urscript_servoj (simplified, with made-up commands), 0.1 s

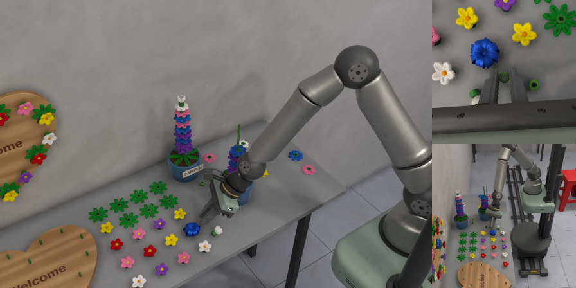R joints -21 35 29 118 30 -2 122, 404 436 27, 21 53 -82, 93 -37 0, 15. Torso joints 400. Camera -311 879 1050, 62 -42 -66, -55 -83 1
servoj([-0.3739, 0.6184, 0.5009, 2.0538, 0.5247, -0.0330, 2.1362])
rq_move(221)
set_torso([0.400])

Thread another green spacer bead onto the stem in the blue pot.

servoj([-0.4069, 0.5382, 0.4551, 2.0252, 0.5369, 0.0834, 2.1335])
rq_move(232)
